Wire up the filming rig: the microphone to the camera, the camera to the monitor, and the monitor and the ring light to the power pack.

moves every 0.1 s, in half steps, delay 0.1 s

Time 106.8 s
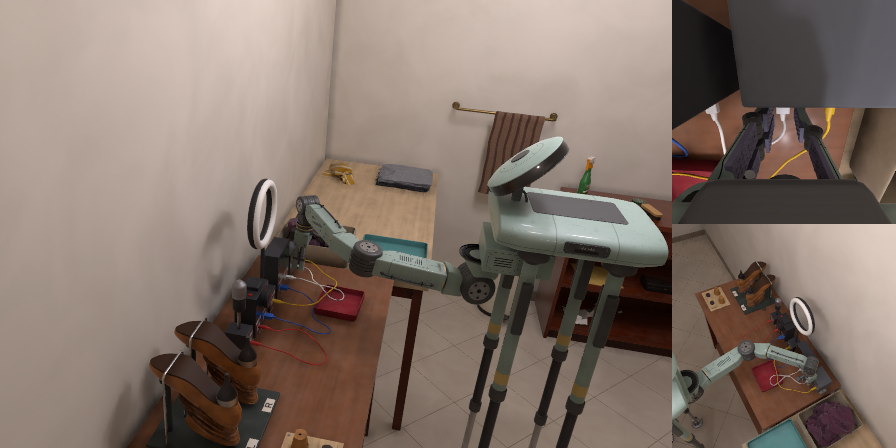C524 R483760735492600502518500598027e539711661

hold
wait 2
R507494499
R514484497
R531468493
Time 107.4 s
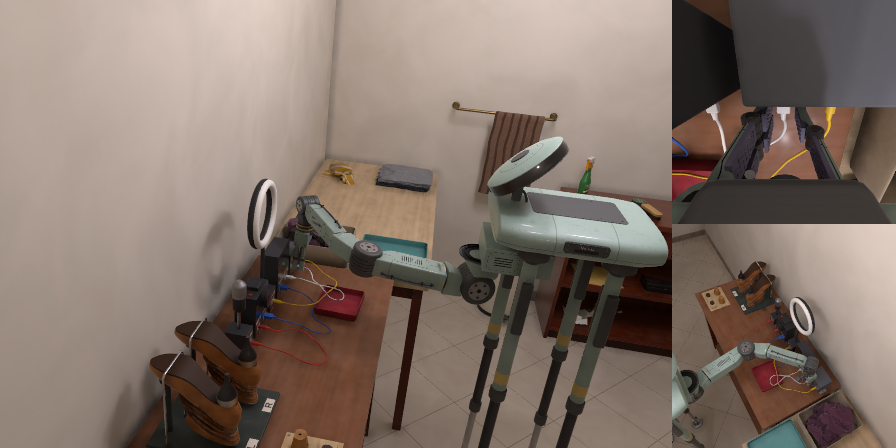C524 R484760735492600502518500598027e539710660

R551454490500500500540
R570440487500500500540e506464457
R581430485500500500540
R583424486498500499540
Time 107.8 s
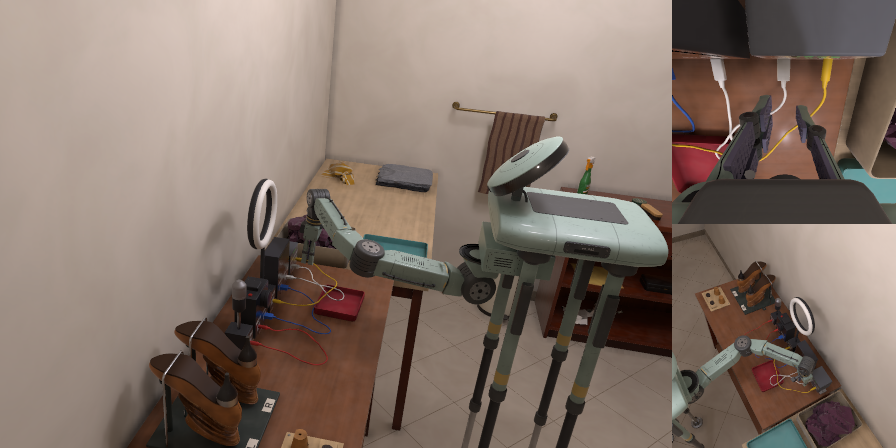C524 R494750733492600502518500598033e540705653

R579426486499500497540
R560440490e512466481
R538460491
R519482497
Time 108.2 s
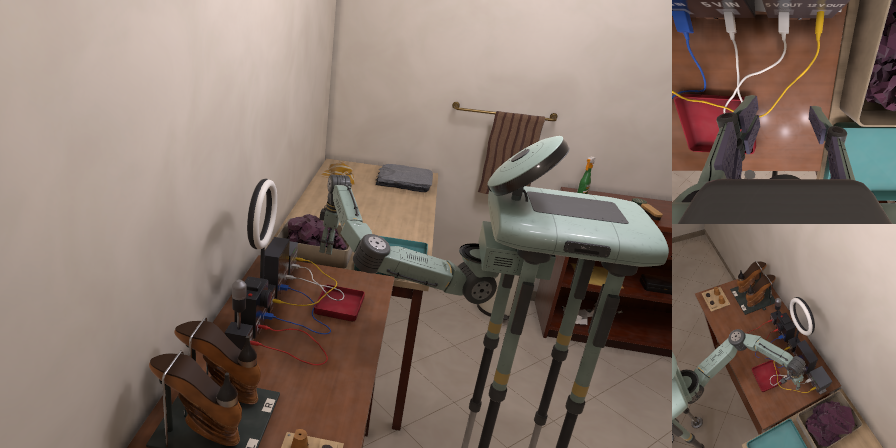C524 R510735730491600502518500598066e542697646

hold
hold
hold
hold
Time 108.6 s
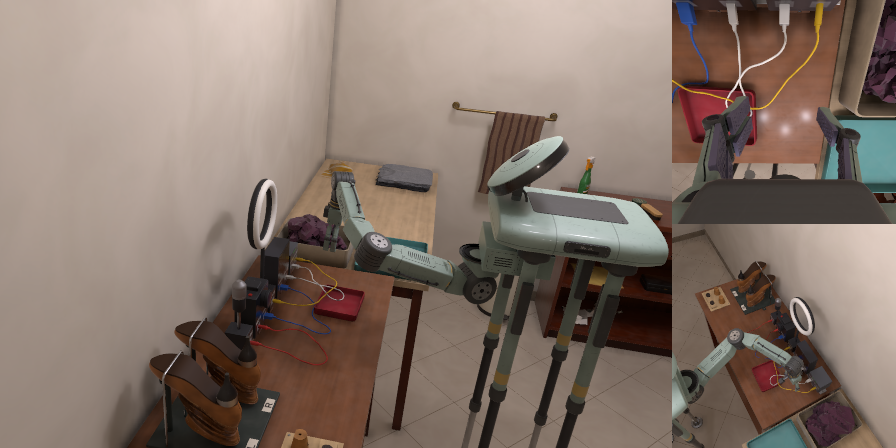C524 R512733730492600501518500598080e542696646

hold
hold
hold
hold
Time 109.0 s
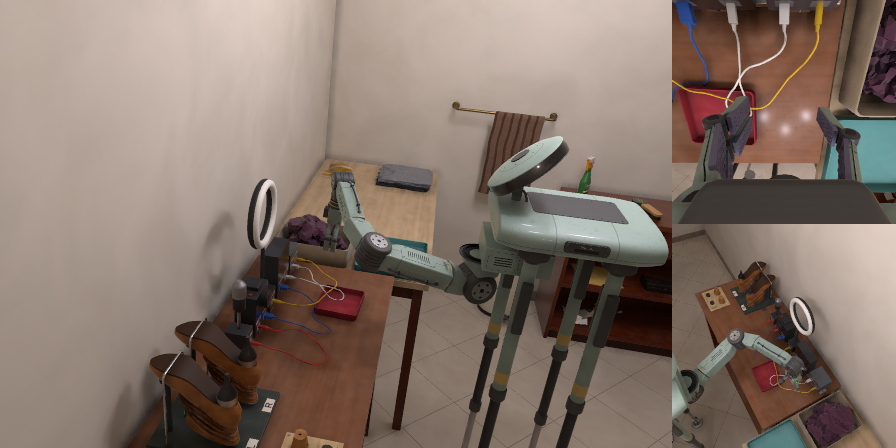C524 R512733730492600501518500598080e542696646

hold
hold
hold
hold
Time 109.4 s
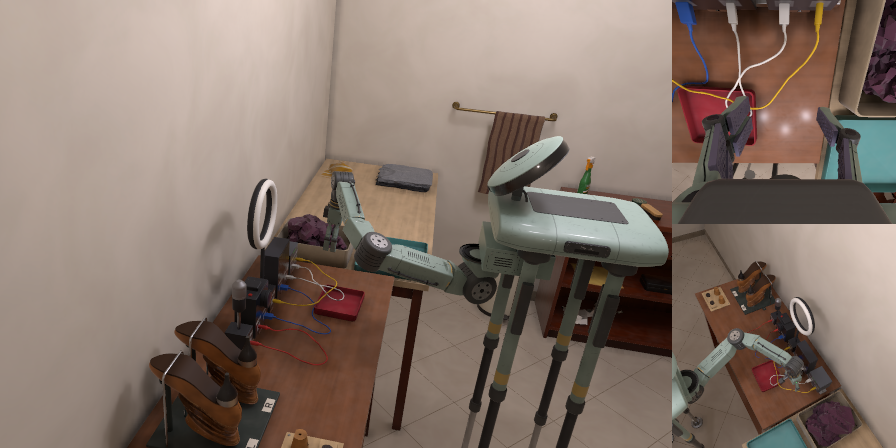C524 R512733730492600501518500598080e542696646

done
